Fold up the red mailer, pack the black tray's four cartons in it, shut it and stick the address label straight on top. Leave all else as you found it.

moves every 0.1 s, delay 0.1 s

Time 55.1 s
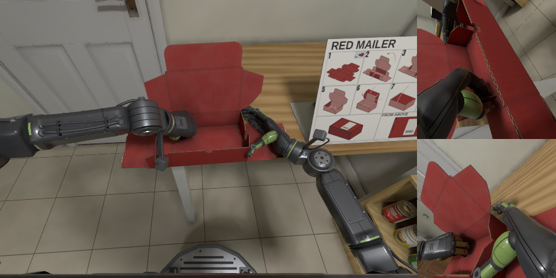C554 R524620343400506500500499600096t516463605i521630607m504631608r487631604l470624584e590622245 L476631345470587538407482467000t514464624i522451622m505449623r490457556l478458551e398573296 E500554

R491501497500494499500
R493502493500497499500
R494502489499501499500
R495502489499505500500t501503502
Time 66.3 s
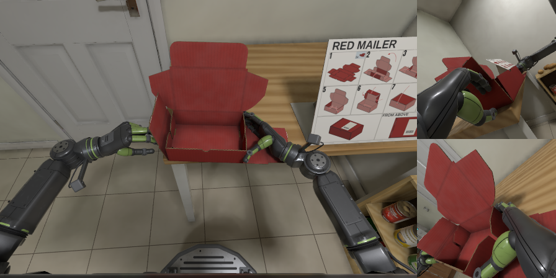C554 R522623340401510498498497600096t515464606i521630607m504631608r487631604l469627580e590623244 L461625332580557519444582487037t515480624i523428625m506427625r490460566l479461559e395611249 E500554

L507487515500516501500i501494500
L506474515500513497500i500494501
Rt499503502 L511473508500508498500i500495501
L519480500500503502500e498495506
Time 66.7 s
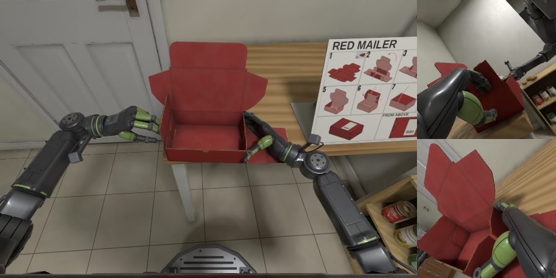C554 R522623340401511498498497600096t515464606i521630607m504631608r487631604l469627580e590623244 L463617337582557501443582500041t515481624i524424625m506425625r490460566l478461559e399608267 E500554

Rl497501498 L523492498500500508500e495494503
L523501502500499513500
L520506505500499517500
L514507505500499519500i500497500
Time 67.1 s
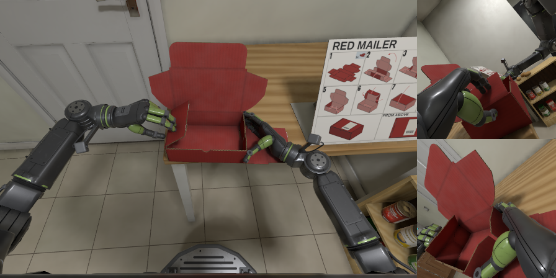C554 R522623340401510498498497600096t515464606i521630607m504631608r487631604l469627581e590623244 L472615337574568500432574500042t515481624i524422626m506426625r490460566l479461559e398605271 E500554

Ri500495503 L509506503500499520500i500502500
Rt500503502 L507505501500500519500i500503500m500499501
L507506501500500519500i500503500
L507507501499500520500
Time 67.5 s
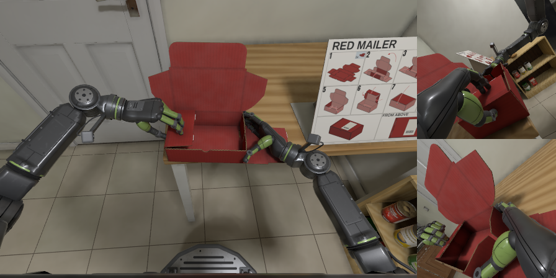C554 R522623340401511498498497600096t515464606i521630607m504631608r487631604l469627581e590623244 L474617338551586500414551500042t515482624i524423626m506425625r490460566l479461559e396599276 E500554

L507507501499500520500
L507507501500500519500i500501500m500499501
L506508500500500519500t500499500m500501501
L505508500500500519500i500502500m500501500
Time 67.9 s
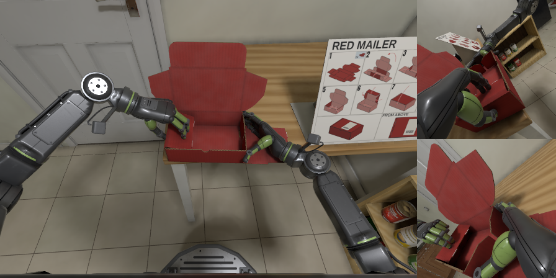C554 R522623340401511498498497600096t515464606i521630607m504631608r487631604l469627581e590623245 L475620338525597500403525500043t515482624i524425626m506423626r490460566l479461559e396593283 E500554

Rl497501497 L504507501500500520500t501493499i499504499m500504499r500500499
Rt500502502i499495503 L504506501500500519500t501492499i499504499r500499498l500500498
L502504501500500513500t501492499i500504499m500504499
L500502501500500506500r500499498
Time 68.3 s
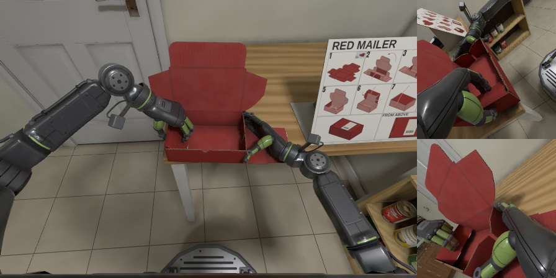C554 R522623340401511498498497600096t515464606i521630607m504631608r487631604l469627581e590623244 L475622338497600500400497500037t515480624i523428625m506427625r490460564l478461558e400588290 E500554

L499501501t500492499i500503500m500503500l501499499
L498501501t500491499i499504500m500504500r500500498l501499499
L498500501t500491498i499505499m500505499
Ri500495504 L498500501t500490498i499507499m500506498l500500499
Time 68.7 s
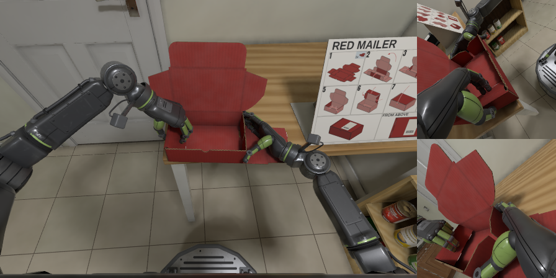C554 R522623340401511498498497600096t515464606i521630607m504631608r487631604l469627581e590623244 L474623338494600501400494500031t515475624i523429625m506428625r491459562l479460557e400587291 E500554

L498500501t500490498i500508499m500507498
L498500501t501490498r499500499l500500499
Rt499502501 Lt501489497i500507498m499505499
L499500500499500499500t501488497i499508498m499505499r500499499l500500499
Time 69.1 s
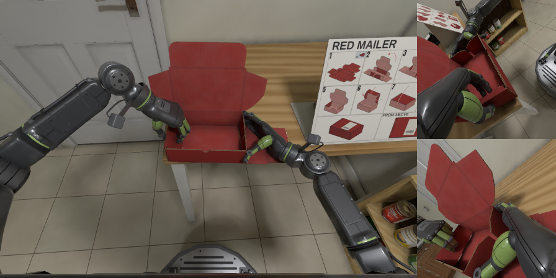C554 R522623340401511498498497600096t515464606i521630607m504631608r487631604l469627581e590623244 L473623338494600501400494500021t515470623i524434625m506434624r490459561l479460556e400587291 E500554

L498499500t501487497i499508498m500505499r500499499
Ri499494503 L498499501500500499500t501487497m500505499
L499499501t501487496i499508498m500506498r500500499l500500499
Lt501486496i499509498m500506498
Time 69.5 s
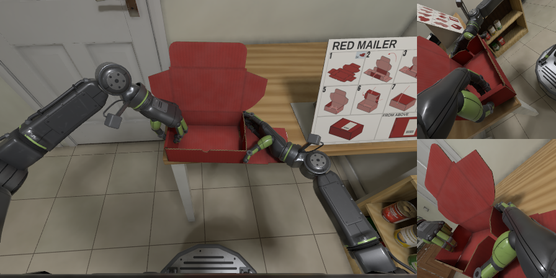C554 R522623340401511498498497600096t515463606i521630607m504631608r487631604l469627581e590623244 L472623338496600500400496500012t515465622i523438624m506437623r490458560l478460555e399587290 E500554

Lt502486495i499509498m500506498r500500499
Lt502485495i499508498m500506499l501499499
Lt502484494i499508498m500505499r500499499
L503500501500500497500t502483494i499508498m500505499
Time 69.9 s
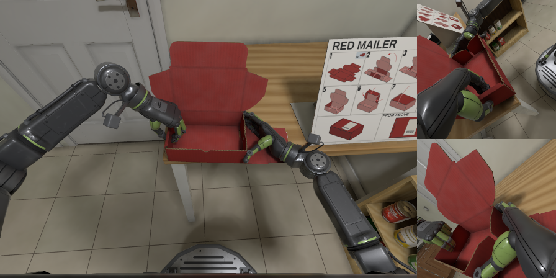C554 R522623340401511498498497600096t515463606i521629607m504631608r487631604l469627581e590623244 L471623338496600500400496500005t515463622i523443624m506442623r490458559l479459554e399587289 E500554

L502500501500500491500t502481493i499509497m499506498r500500499e493503492
L500499501500500485500t502478491i499510496m499507497l500500499
Ri500495504 L500499501500500483500t503476490i498511496m499508497
L501500501500500484500t503476490m500509497r499499499
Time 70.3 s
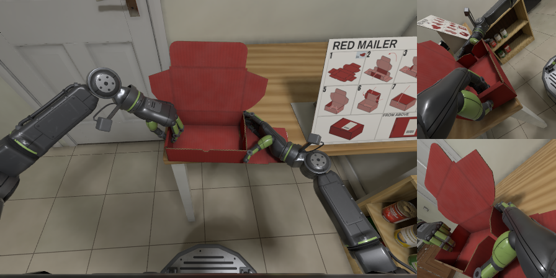C554 R522623340401511498498497600096t515463606i521629607m504631608r487631604l469627581e590623244 L471622338511599500401511500003t514462622i524444624m506443623r490458558l479459553e396588286 E500554

L502500501t503475489i497512495m500510496
Lt503474488i498513494m500511494r500499499
Li498514494r500500499l500499499
Lt504473487i498515493m499512493
L504499501500501501500t503475488i497513494m499511494r500500499
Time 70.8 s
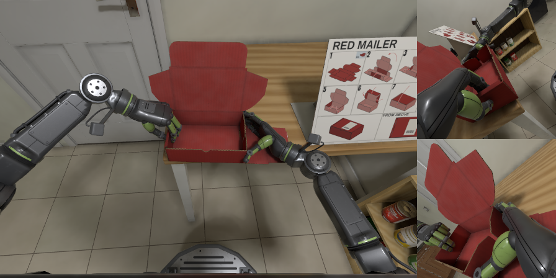C554 R522623340401511498498497600096t515463606i521630607m504631608r487631604l469627581e590623244 L471623338521598500402521500003t514461622i524444625m507443624r490457557l478458552e394591282 E500554

L505499501500502506500t502480492i497511496m499508496
Rt500502502 L505503501500502512500t502483494i498509497m499507497r500499499l500500499
L504512501500501515500t501486495i499508497m499505498
L502522501500501515500t501487495i499507497m500504498
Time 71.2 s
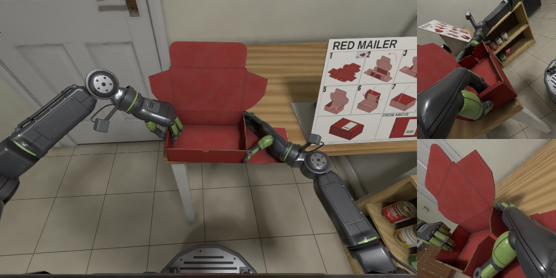C554 R522623340401511498498497600096t515463606i521630607m504631608r487631604l469627580e590623244 L471623338510600501400510502003t515462623i524444625m506443624r490457556l478458551e396589285 E500554

Rl498501498 L500531501499501514500t502487496i499506498
L498532501499501512500t502488496i499505498
L497531501m500503499
R500502503499500500500 L500501503499500500500
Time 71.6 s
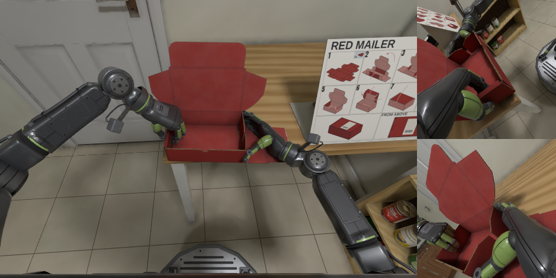C554 R522623341401510498497497600096t515464606i521631606m504631608r487631604l469627581e589623246 L471626340494600505400493503004t516465624i524445624m506445623r490457552l478458550e398588291 E500554

Ri500493504 L499501503499500499500
Lt501487496
Rl498502496
Ri500497502l498502496
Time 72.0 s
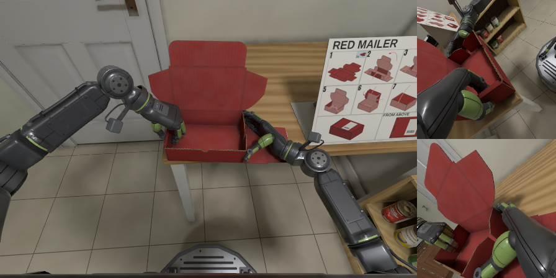C554 R522622340401512498498497600096t515464606i521627608m504631608r487631604l469626582e590622245 L471625339494600505400494503005t516464624i524444624m506444623r490456554l478458551e398587289 E500554

Ri500497502 Lt500486495
Ri500498502l499502496 L500504500497499502500t502476490i498510496m499507496r500501502l501500501
R499502498 L500507500495499504500t503468484i497514494m499511494
R506498498i500498502 L501510500495500509500t504468484m499511494
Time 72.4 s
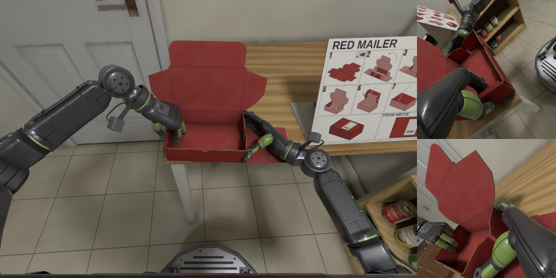C554 R522622341401511498498497600096t514464606i521629608m504631608r487631604l468627581e590622245 L471626339492600503400492503004t516464624i523445624m506445623r490457554l478458551e399587290 E500554

R516493498t501501501i500498501 L502514500497500514500t504467483i497514494m500511494r500500502
R528492497502500500500t501500500i501498501l499500500 L502514500498499511500
R537494496505500498500m500499500r500500501l501499502 L500513499498499506500
R535495493509499494500i500502499 Lm498510496l500500499
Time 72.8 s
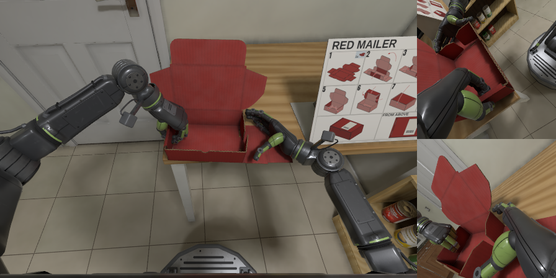C554 R531620340401511498497495600096t515465607i521627609m504631608r487631604l468626582e593621244 L472626340479598501402479503003t516465624i522447623m507446622r490457556l478458552e403585295 E500554

R527493489512498491500t500502502i500500501m500498503r500498502l501498503 L498512499
R517493487514498490500i500499500m500499500r500497502l501497503
R509493489515498490500t500500501i500499501m500499501
R505493491515498490500t500503503i500499501m500499501r500496503l501497503
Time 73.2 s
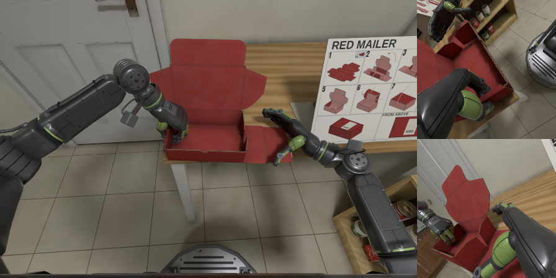C554 R542618335403525499493477597096t515466609i521626609m504629609r487628606l470623586e597619239 L471626340478597500403478503003t515465624i522447623m505446622r490457556l478458551e404585295 E500554

R504493492515498490500t500508505i500495503m500496502r500494505l501496505
R503493491515498490500t500503502i500495504m500495504r500496504l500499501
R502493490515498490500t500502502m500496504r500496504l501498503
R502495490515497489500i500498503m500497504r500497503l501497503
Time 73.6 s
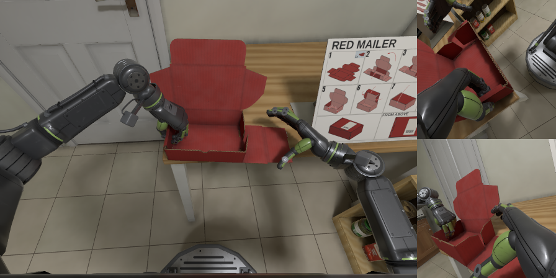C554 R544615330408539504485456589096t515471612i521622613m504625613r487623611l471620589e598618235 L471626340478597500403478503003t515465624i522447623m505446622r490457556l478458551e404585295 E500554

R502496491515497489500t500502501i500496503m500495504r500495504l501498502
R502498490515498490500t500502502i500495504m500495504r500496503l501497503
R502500489515498490500t500504503i500494504m500494504r500495503l500497503
R503501490515498490500t500508505i500495504m500495504r500496502l500497503
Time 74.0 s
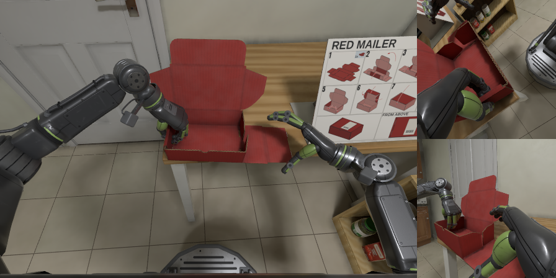C554 R545614326416552512474440576096t515473615i521618617m504619618r487618615l472617592e598618232 L471626340478597500403478503003t515465624i522447623m505447622r490457556l478458551e404585295 E500554

R503502490515498490500t500505503i500496501m500498500r500495503l500493506
R502504489515498490500t500497497i500497501m500498501r500498501l500498502e498499488
R502505489515498490500t500501500i500495503m500495503r500495503l500495504
R501507489515498490500t500508504i500498502m500496503l500495503
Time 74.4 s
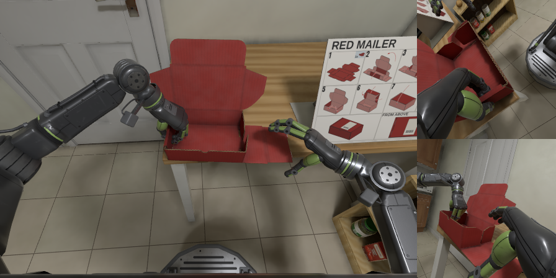C554 R547616321424561523461429559096t515476616i521613620m504615620r488613618l472612597e597619226 L471626340478597500403478503003t515465624i522447623m505446622r490457556l478458551e404585295 E500554

R501508490515498490500t500510506i500496503m500495503r500495503l500494504
R501509490514498489500t500508505i500495503m500495503r500496502l500496503
R502510489514498489500t500505502i500494502m500497501
R501508492510498493500t500510502i500491503m500493502
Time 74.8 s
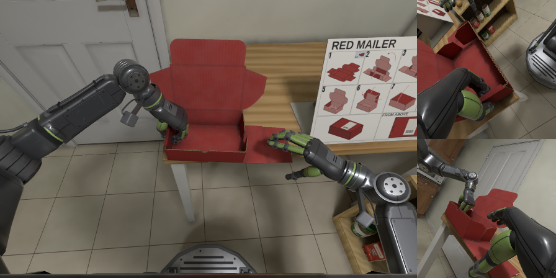C554 R548619316433566536448425541096t515486622i521607624m504608624r488607621l472605602e594619220 L471626340478597500403478503003t515465624i522447623m505446622r490457556l478458551e404585296 E500554

R500504498504499497500t500501500i501500500m500498501
Rt500499500i500502500
Ri500503499
hold
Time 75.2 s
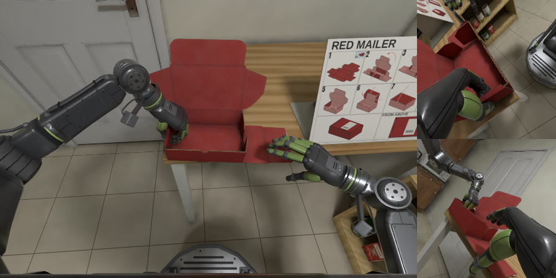C554 R549621315436566539444425535096t515489623i521606624m504606626r488607622l472604602e592619218 L471626340478597500403478503003t515465624i522447623m505446622r490457556l478458551e404585296 E500554

hold
Ri501503499r500487501l500497502
Ri502503499m501501500r500460494l501476507
Ri502503499m502501500r502440468l506444494
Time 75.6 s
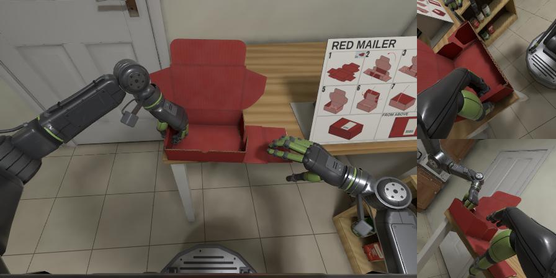C554 R549621315436566539444425535096t515488623i521603625m504606626r488597623l472602604e592619218 L471626340478597500403478503003t515465624i522447623m505446622r490457556l478458551e404585296 E500554

Ri502502499r502451451l507440465
Rr503478458l505465454
Rr501496480
hold
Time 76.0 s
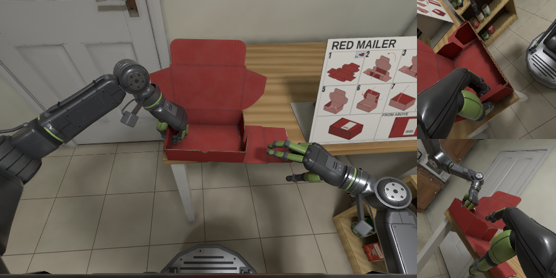C554 R549621315436566539444425536096t515488623i523602626m506607626r490540573l479537568e592619218 L471626340478597500403478503003t515465624i522447623m505446622r490457556l478458551e404585296 E500554

Rr500500498
Rr500500498l500500498
Rr500500498
Rr500500498l500500498
Rr500500498
Rl500501499
hold
Rr500501499
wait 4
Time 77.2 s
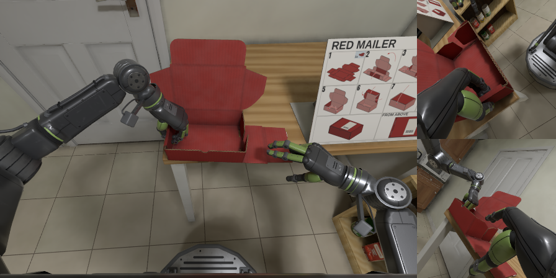C554 R549621315436566539444425536096t515488623i523602626m506607626r490540566l479539560e592619218 L471626340478597500403478503003t515465624i522447623m505446622r490457556l478458551e404585296 E500554

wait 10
R501511492502506503500i500503499m500499500
R503522482504513505500t500501501m500498500
R502526480505516506500
R500527484505516506500t500503501i500501500m500498500e458498465
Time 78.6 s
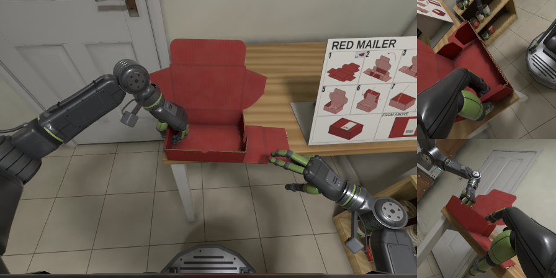C554 R550627310438561550453421539096t515488623i523602626m506605625r490540566l479539560e584620209 L471626340478597501403478503003t515465624i522447623m505447622r490457556l478458551e404585296 E500554

R498527489505515506500m500498500e465496473
R495527493505515505500t500503501i500498500m500496500e467497481
R493527498507514506500t500508502i500498501m500497500r500500499l500500499e466501491
R492527502509513506500t500504500i500497500m500496500e467504501
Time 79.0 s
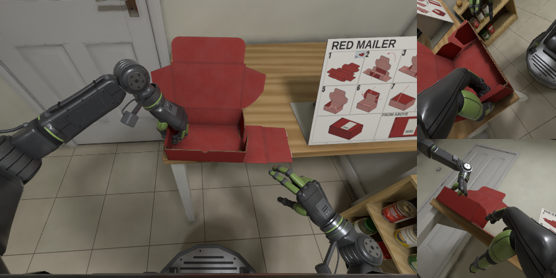C554 R549638306447551568470414541094t515492624i523601626m506602625r490540566l479539560e567619197 L472626340478598501403478503003t515465624i522447623m505447622r490457556l478458551e404585296 E500554

R491526505510512506500t500506501i500497500e468506507
R490526506509512506500t500515502i500492501m500492500r500500497l500500498e472507511
R491525509508510505500t500501500i501500500m500499500r500500501l501500500e481507514
R493522512505508503500t500509500i500496501m500494500r500500499l501500499e491508516
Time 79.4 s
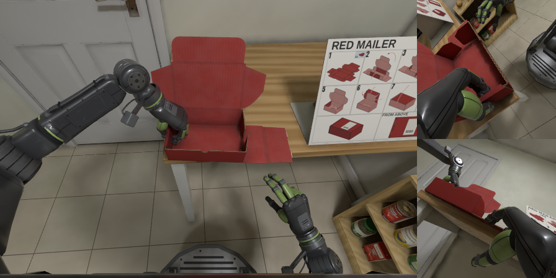C554 R546649308457535583486406532076t515504626i523595626m506595625r490540564l478539558e553622199 L472626340478598501403478503003t515465624i522447623m505446622r490457556l478458551e404585296 E500554

R495513519503505501500t500494498i500499499m500498500r500500502l500500501e501507516
R497504525501503500500t500496498i500499499m500497500l500500501e509507516
R499499529t500496499i500500499e513507517
R499498528t500503500m500496500e510507518
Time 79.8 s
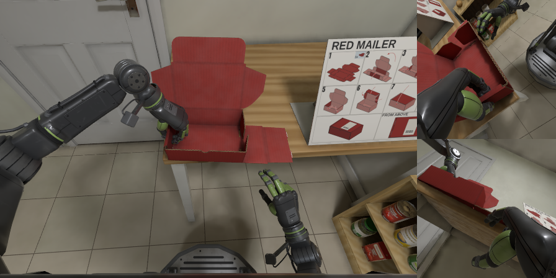C554 R544653316462530588490405528077t515501625i524594626m506593625r490540566l479539559e553625207 L472627340478598501403478503003t515465624i522447623m505447622r490457556l478458551e404585296 E500554

R499493518t500517500i500492501m500490499r500500498l500500498
R499486507t500504500i500496500m500495500r499500500l500500501
R499482502499498500500t500500499i500497499l500500501
R500480502498497499500t500498499i500498499m500499500r500500501
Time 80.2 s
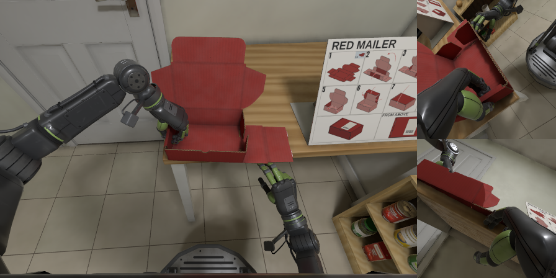C554 R543649322462531587489405529062t515510625i524589626m506585625r490540566l479539559e555627211 L472627340478598501403478503003t515465624i522447623m505446622r490457556l478458551e404585296 E500554

R502479502497495498500t500501500i500496500
R503477503497493498500t500507500m500496499r500500499l500500499
R501477504496490498500t501519499i500491500m500491499r500500497l500500497e538495499
R499479505494488497500t501522497i499489499m500490498l501500497
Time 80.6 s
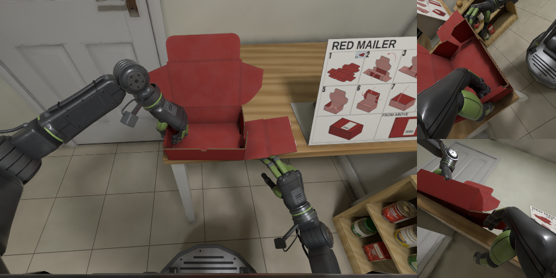C554 R544640323455535582484406531055t515512624i523585625m506581625r490540566l478539559e563625208 L472627340478598501402478503004t515466624i522448623m505447622r490457556l478458551e404585296 E500554

R498482505494485496500t502528493i499484498m500486497r500500497l501501497 L499512500499500501500
R498484506495484496500t499492501i501500500m500503502r500500502l500500502
R497486507495483496500i501504501m500509503r500500502l500500502
R495487508495483495500t499485503i501503501m500509503r500500502l500499502
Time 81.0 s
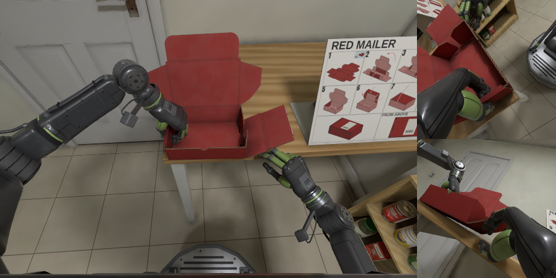C554 R542632324440544567472410534029t516528623i523574625m507571624r490540564l479539558e583622212 L471627340478598501402478503003t515466624i522447623m505447622r490457556l478458551e404585295 E500554

R494487510496482495500m500505502r500500501l500500501
R493487512497482496500t500502500i500497500m500499500r500500501e535486540
R492488516497483496500t500506500m500496499e528487544
R490489518497483495500t500500501i500502500m500497499
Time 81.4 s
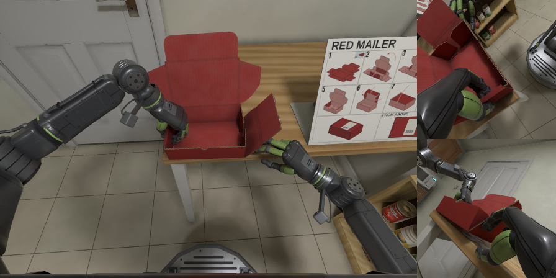C554 R539627327428551547457414528038t515520624i524572625m507576626r490540566l478539559e600616227 L471627340478598501402478503003t515466624i522447623m505447622r490457556l478458551e404585295 E500554

R488492519497482494500
R488491520497483495500t500496500i500506501m500501500
R491481519499486499500i500507501
R496472515501489503500i500508501
